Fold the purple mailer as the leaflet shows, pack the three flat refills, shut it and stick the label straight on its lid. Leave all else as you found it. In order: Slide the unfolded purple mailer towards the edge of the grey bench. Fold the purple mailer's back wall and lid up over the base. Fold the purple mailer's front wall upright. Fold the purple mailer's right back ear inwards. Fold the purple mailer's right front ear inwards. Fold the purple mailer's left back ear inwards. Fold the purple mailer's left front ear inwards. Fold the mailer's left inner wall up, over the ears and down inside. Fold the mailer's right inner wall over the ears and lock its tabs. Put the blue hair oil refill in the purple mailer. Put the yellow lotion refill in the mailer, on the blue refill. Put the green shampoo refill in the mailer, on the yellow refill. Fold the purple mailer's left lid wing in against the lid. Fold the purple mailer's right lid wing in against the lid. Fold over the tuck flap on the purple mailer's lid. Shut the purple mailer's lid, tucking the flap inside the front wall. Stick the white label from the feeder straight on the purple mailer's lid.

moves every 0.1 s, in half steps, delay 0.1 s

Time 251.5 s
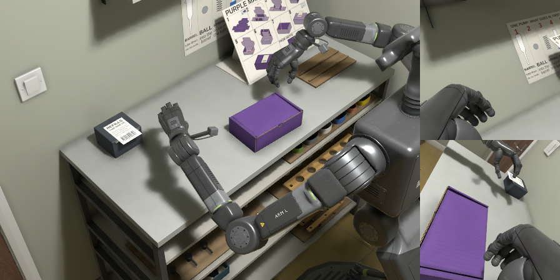C545 R560789618499600500410499456030t515524625i521570625m504569625r487570622l472572609e656758625 L469793569492565575538572442046t515483624i521423625m504423625r487422622l473420609e524804460

Re490498499 L467498462514478526500
R503498500 L469498460515478525500
L470498459515476525500
L472500457515476525500
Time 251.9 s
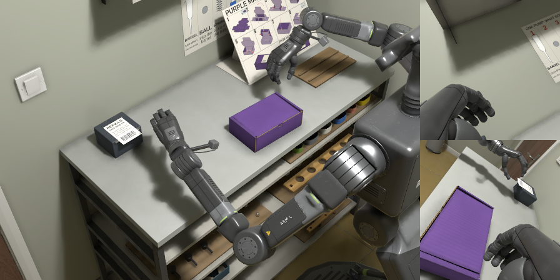C545 R560789619500600500412500453030t515524625i521569625m504569625r487570622l473572609e655757624 L461793561469554578533583455046t515483624i521423625m504423625r487422622l473420609e530808455

L473500459514474524500
L472500460512474522500
L473498461512472522500
L472498460513472521500
